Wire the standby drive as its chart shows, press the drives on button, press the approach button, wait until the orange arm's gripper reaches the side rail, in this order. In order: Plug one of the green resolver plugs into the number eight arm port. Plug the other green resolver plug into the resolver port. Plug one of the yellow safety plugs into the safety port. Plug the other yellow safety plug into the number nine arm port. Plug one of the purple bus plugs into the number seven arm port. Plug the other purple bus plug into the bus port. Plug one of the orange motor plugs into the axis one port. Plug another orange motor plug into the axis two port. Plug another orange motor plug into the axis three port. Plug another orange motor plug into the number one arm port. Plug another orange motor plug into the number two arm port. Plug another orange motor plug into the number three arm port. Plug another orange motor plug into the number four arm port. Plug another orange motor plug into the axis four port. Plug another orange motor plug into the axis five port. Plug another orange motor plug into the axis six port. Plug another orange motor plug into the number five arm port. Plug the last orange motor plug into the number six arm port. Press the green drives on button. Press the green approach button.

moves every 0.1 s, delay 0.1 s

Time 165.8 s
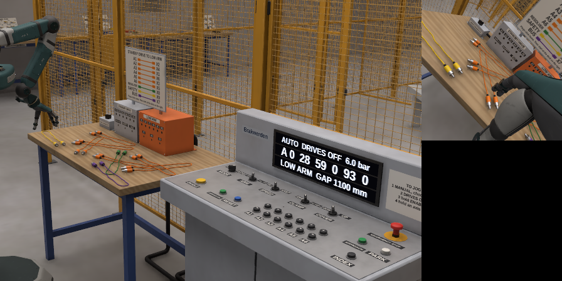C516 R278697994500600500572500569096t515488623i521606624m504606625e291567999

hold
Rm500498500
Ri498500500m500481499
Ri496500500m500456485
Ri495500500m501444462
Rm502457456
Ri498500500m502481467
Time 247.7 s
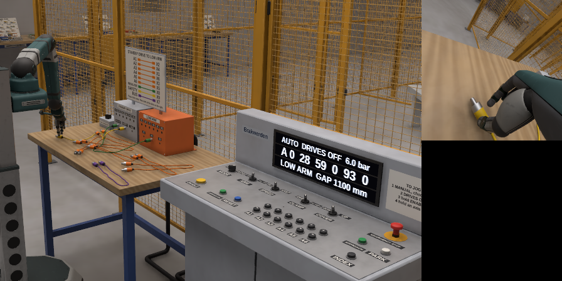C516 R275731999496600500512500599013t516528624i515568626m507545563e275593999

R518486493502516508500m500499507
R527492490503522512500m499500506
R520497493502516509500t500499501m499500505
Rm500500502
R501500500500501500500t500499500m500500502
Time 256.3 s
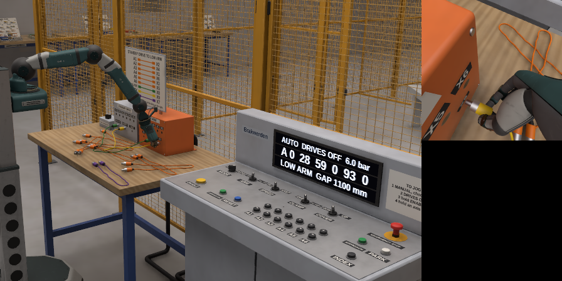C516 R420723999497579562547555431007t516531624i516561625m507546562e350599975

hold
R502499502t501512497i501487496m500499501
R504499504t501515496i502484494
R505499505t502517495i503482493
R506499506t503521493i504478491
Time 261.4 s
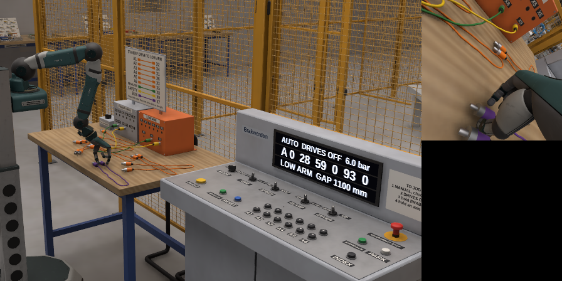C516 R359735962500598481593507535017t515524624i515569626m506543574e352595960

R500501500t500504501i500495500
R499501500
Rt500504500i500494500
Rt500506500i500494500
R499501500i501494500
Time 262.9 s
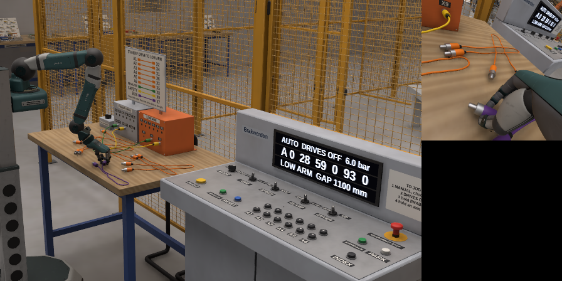C516 R361736962509595530593502465007t515531624i516561625m506544569e354601955

R499503496520522486500m500500497
R499504496521520484500i501490497m500500497
R499503496520518484500
R499502497513511490500m500500497
R499501499
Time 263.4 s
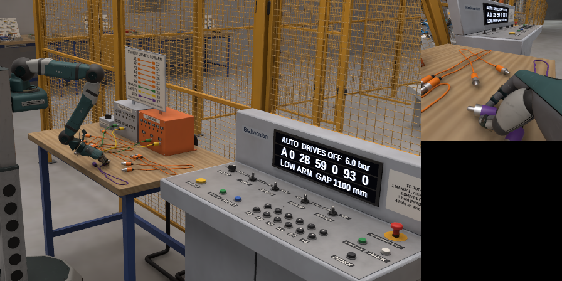C516 R362736961546572552574500433006t515531624i516561625m506544565e355620952

Rt502508498i501491497m500501498
Rt501505499i500495498
Rt501504499i500495499m500501502
R500493500t501508498i501492498m500500502
R500483500t502511497i502489497m500500501
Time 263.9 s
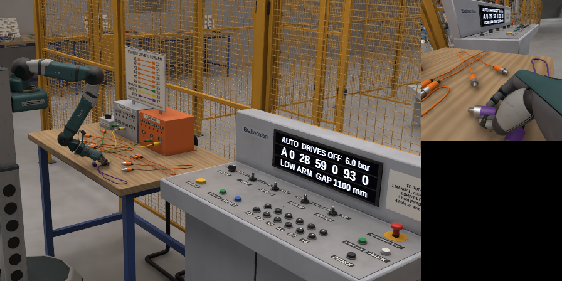C516 R362736961548571552573501432007t515531624i515562625m506545564e355622952

R499474508502499501500i502488496
R496469519505497503500m500500499
R493469532507495506500t502512497i502488496
R490472543509494509500t501515496i502486496
R489473549510493511500t502517494i503483494
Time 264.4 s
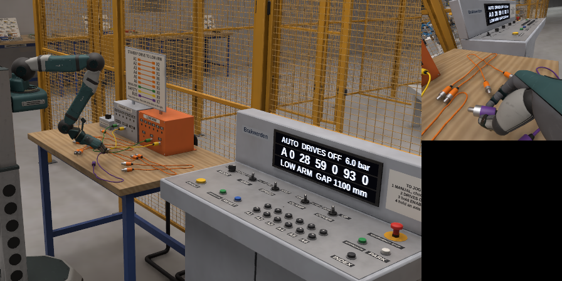C516 R360721972540569560576511436006t516531624i516561625m506545563e354607959

R489474552509494512500t502520493i503480492
R495478553509495514500t503522492i504478491
R503484555508498515500t502524491i504475490
R516495553508502516500m500501499
R529506548506506517500t503524491i502475489
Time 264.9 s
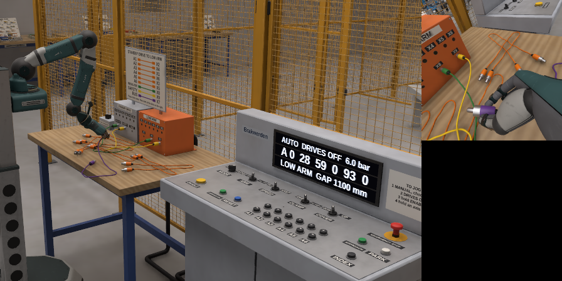C516 R358710999519565574574540446005t515532624i519561626m506545563e342582981

R538511544505509516500
R540513542504511516500
R540514541503512516500
R539514539501512515500
R536514535501511512500t504525490i504477490
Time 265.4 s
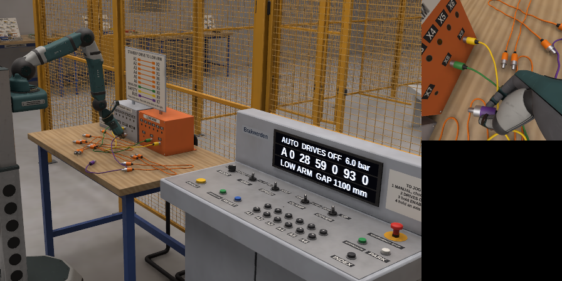C516 R378717999515563576547563438006t515532624i515560625m507545562e337580990

R532514529500509509500
R526512521500505505500
R519510514t506524490i495476488
R511506507500500500500t510522491i492476488
R505502502t513521491
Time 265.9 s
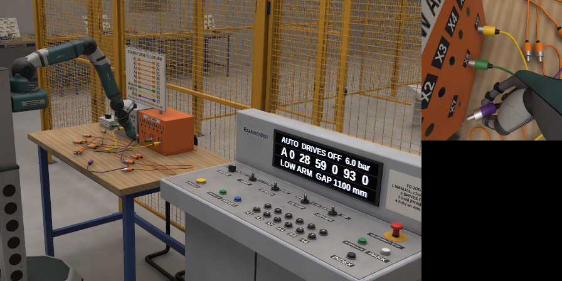C516 R392723999515564575532568435003t509535623i522560626m507545562e338591995

Rt514520493i500481492
Rt508513496i500489496
Rt502512497i501492498
R500500500501503501500t497511497i501491497
R501501501504509501500
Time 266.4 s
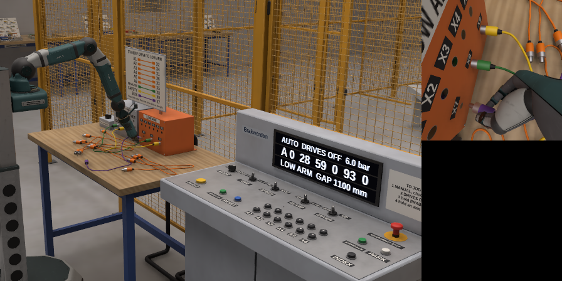C516 R393724999516564575532568434006t522532624i515561626m507545562e339592995

R502501501505512501500i502489496
R501501501505513502500
R501500502506513502500
R501501502506512502500
R501501501504509501500
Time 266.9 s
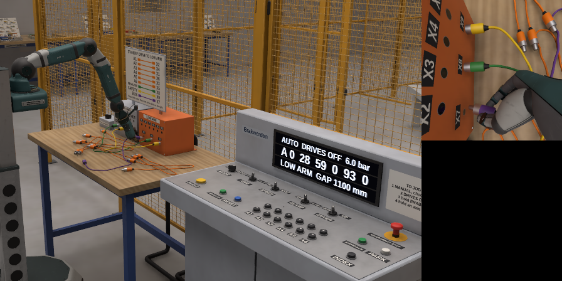C516 R394724999531558576515576436006t519532624i516562625m507545562e338593996

hold
Rt499510497
hold
hold
R500500499500496496500
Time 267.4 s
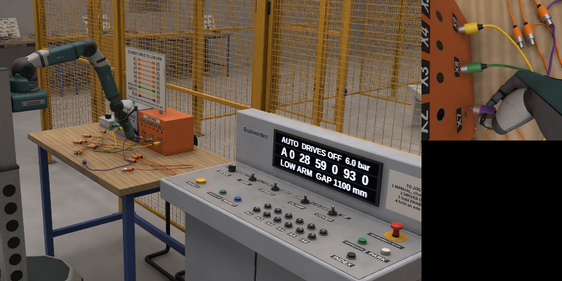C516 R395724999535556575511577438006t518532624i516562625m507545562e338594997

R499499499500492492500
R499499499500490490500
R499499500500491490500
R499500500500495494500t499510497i502488496
R500500500500498498500
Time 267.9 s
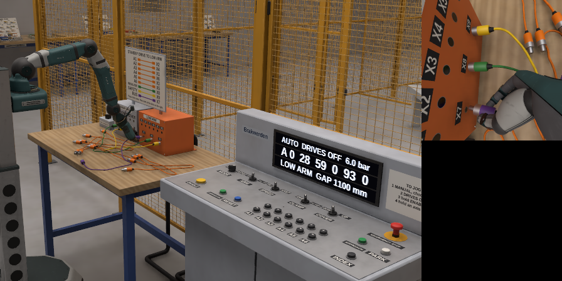C516 R394724999531551580531574441006t518532624i516562625m507545562e339594996

hold
hold
R501500499498494496500
R501500499497490492500
R501500500498493494500
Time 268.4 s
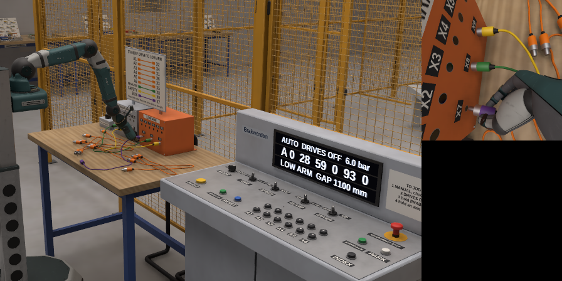C516 R394724999528551581538571441007t517532624i516561625m507545562e339595996

hold
R500500500500499499500
hold
hold
R502499500499501504500
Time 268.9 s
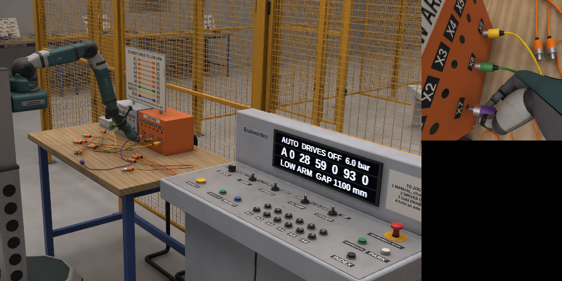C516 R394724999527551582544569443007t517532624i516561625m507545562e340596996

R503498502498502506500
R504498503499502504500t500512496i502487496
R504499503499501502500t499511497i501488497
R503500502
Ri502488496
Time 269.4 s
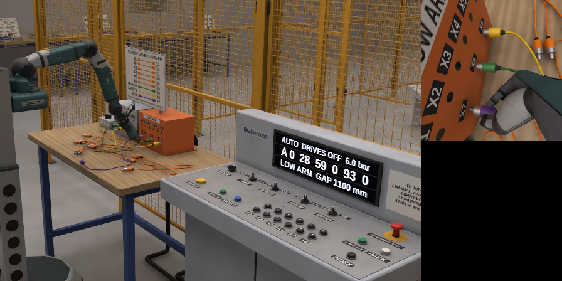C516 R396723999525555580538570440006t516532624i515562626m507545562e339595996

hold
hold
R502499502t501513496i502486495
R504499504t502516495i503483494
R505499505t502518494i503481493
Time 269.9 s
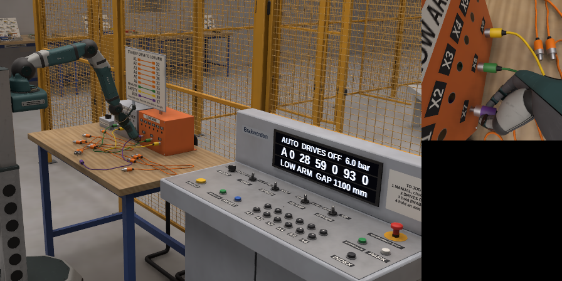C516 R396723999525555580538570440006t515532624i515561625m507545562e339595996

R506499506t503522492i504477491
R506499507t503525490i505474489
R507498507t504528488i506470486
R508499507501500499500t505531486i507467483
R508499508t506533484i508464481
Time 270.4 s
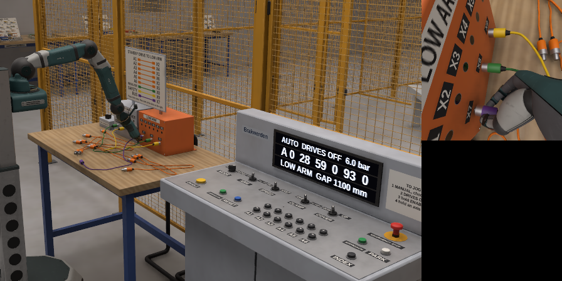C516 R398723999525555580537570440005t514534623i515562625m507545562e339596996

R508499508
R505499506
R503499504t507533484
R500499502
R498500500
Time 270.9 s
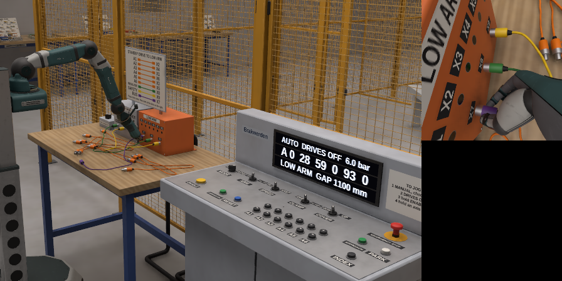C516 R399723999525555580538571440005t514534623i515561625m507545562e339596996

R497500499
R498500499
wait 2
R499500500t502518494i503481493
R500500500t499500500i500499500
Rt500498500i500502500
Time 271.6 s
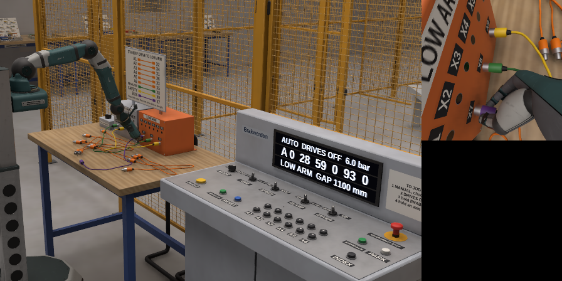C516 R398723999525554580538570440005t516533624i515561625m507545562e339596996

R499499500t500496500i500504500
R497497496t500493500i500507500m500500502
R495494490500501500500i500507500m500497504
R491488483499500500500t500496500i500504500m500499505
R486484477497498499500i500501500m500498508
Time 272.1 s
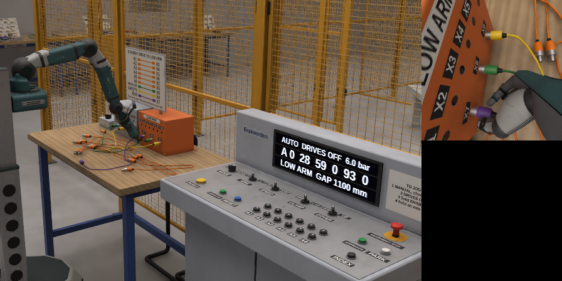C516 R396721999526554580538570440016t516525624i515569626m507544565e339594996

R479481472493490496500i500499500m500500506
R473482469489481493500m500500506
R469490464485476492500m500500502
R468500460483474492500m500500502
R468505459483474493500
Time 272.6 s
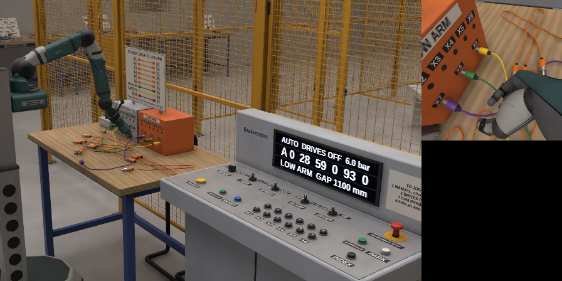C516 R382714999510568573562553443016t516525624i515569626m507543573e338580988

R468507459483474493500
R467508459483474493500
R467507459482474493500
R468507459482474494500
R467508459482474495500
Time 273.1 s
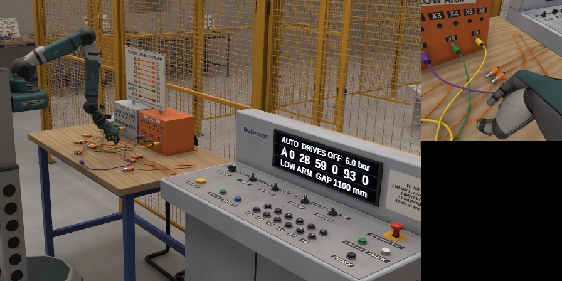C516 R364719997490588547591527468016t516525624i515569626m507543574e341578979

R467508460482475495500
R467508460482475496500
R466509459482476497500
R466509459482477497500
R466509458482477497500
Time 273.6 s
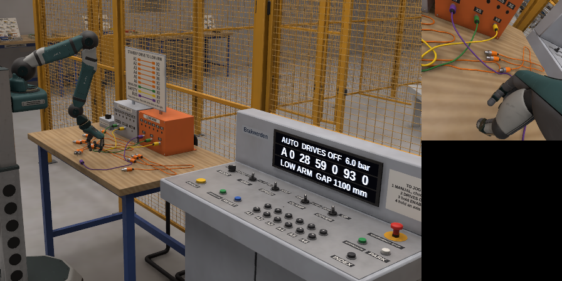C516 R345723973485599508599515506016t516525624i515569626m507543574e346582969

R469508461483479498500
R480505476489487500500
R493502491
hold
R501500500500500500500
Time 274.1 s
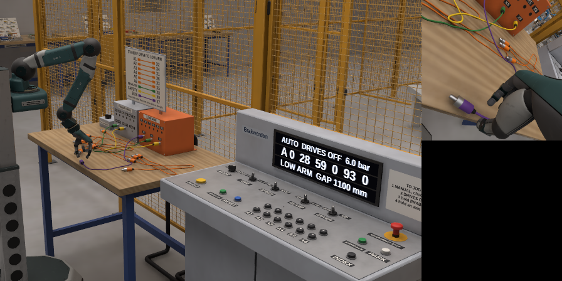C516 R334726959488598485595516527016t516525624i515569626m507543574e350589959

R500501501500499500500
R495506509498492499500
R491511518497485499500
R493514518497487499500
R495516512499493500500
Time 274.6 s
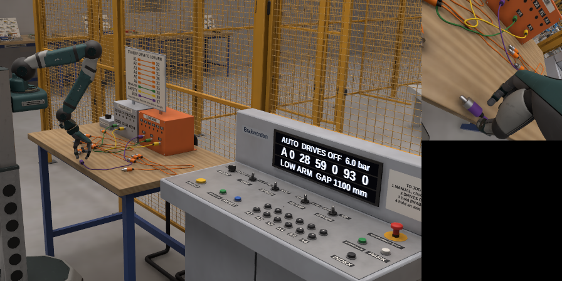C516 R332730964491598481590516540016t516525624i515569626m507543574e351593965

R496515506500497500500
R498512504501499500500
R499507503
hold
hold
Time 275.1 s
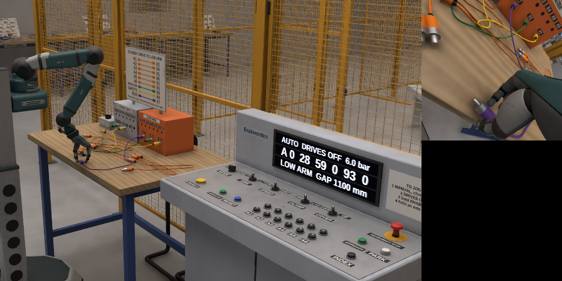C516 R331735966493598481589515544016t516525624i515568625m507543574e352600970

Rt499504500i500496500
R499503500
Ri500495500
Rt500503500i501495500
Rt501503500i501495500
R499502499500501501500i501494500
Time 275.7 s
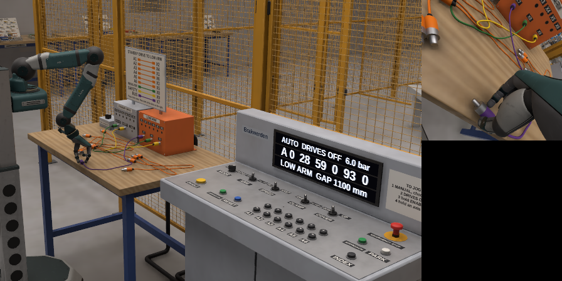C516 R332735967493598481589515544011t515529624i515565626m507543574e352601970

R503497498502504500500t500503500i501494500
R509492498504509500500t500498500i501496500
R521491497509518498500t500503499i500496498
R531494496513526496500t501508498i501493497m500500498
R538499495515529495500t501512497i501492497m500500497
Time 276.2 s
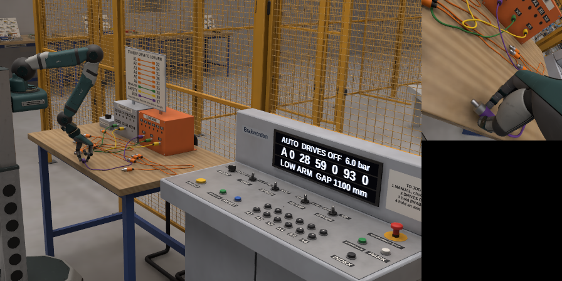C516 R336733966492599489595511530008t515529624i516560626m507543574e352598967

R539504497516527495500
R527506508513517496500m500500497
R512506520509507497500i502491497m500500497
R504504521506502498500m500500497
R501503516504500498500i501491497m500500497
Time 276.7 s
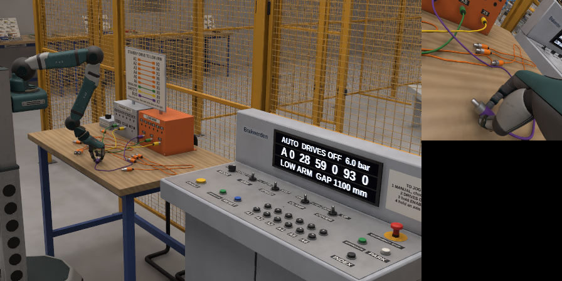C516 R352735970500599516600501495006t515531624i516560625m507543570e352600965

R500502509t501508498i501493498m500500497
R500501504501500500500t501507498i500494498m500500497
Rt501506499i500495499m500500497
Rt501504499i500497499m500501498
Rt501503499m500501500
